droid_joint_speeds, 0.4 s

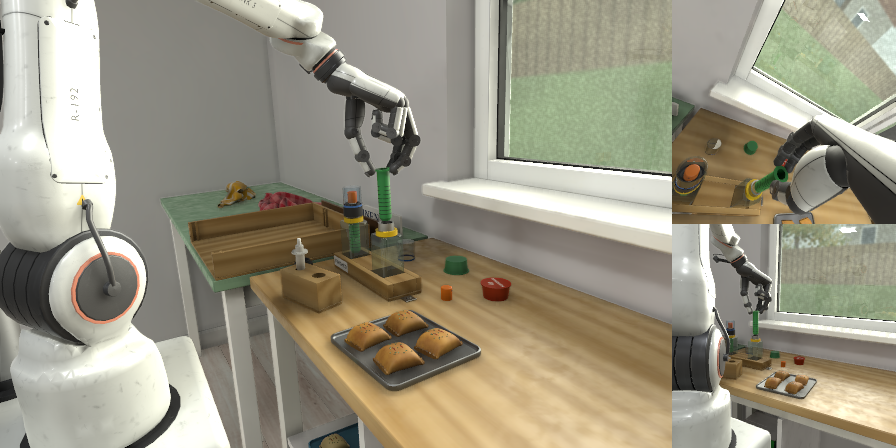R joints -34 2 101 -56 69 50, 580 225 1073, 2 -3 -100, 94 -35 3, 23, tips 22 45 176, 34 88 178, 8 90 178, -14 60 80, -31 59 72. Torso joints 440. Base. Camera 128 -556 1192, 39 88 -25, 90 -42 -7

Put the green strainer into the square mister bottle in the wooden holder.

[-0.01, 0.05, 0.15, -0.04, -0.18, 0.22, 0.94, 0.000, 0.000, 0.000, 0.000, 0.000, 0.000, 0.000, 0.000, 0.000, 0.000, 0.000, 0.000, 0.000, 0.000, 0.000, 0.000, 0.000, 0.000, 0.000]
